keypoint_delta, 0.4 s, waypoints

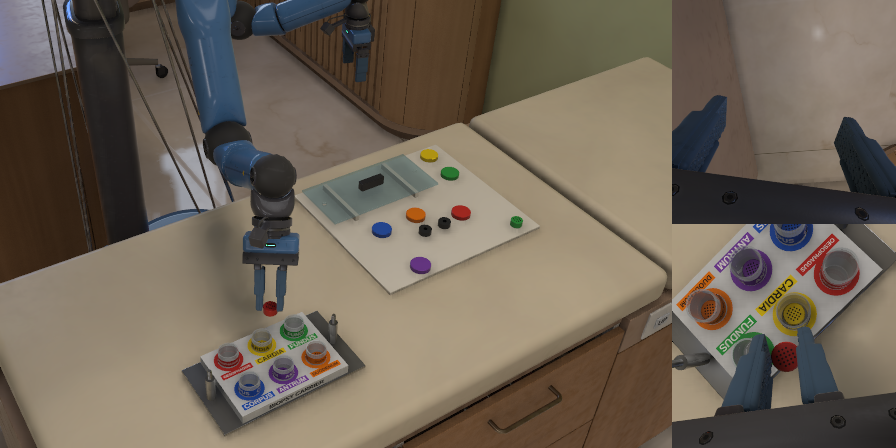R -76 1051 1058, -1 87 -50, -100 0 2, 25. L 91 1109 2012, 0 100 0, -30 0 95, 94. Base. Camera 1925, 2 63 77, 100 -4 0

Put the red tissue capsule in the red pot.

R445498433488499496497499501 L500500500 B500500500
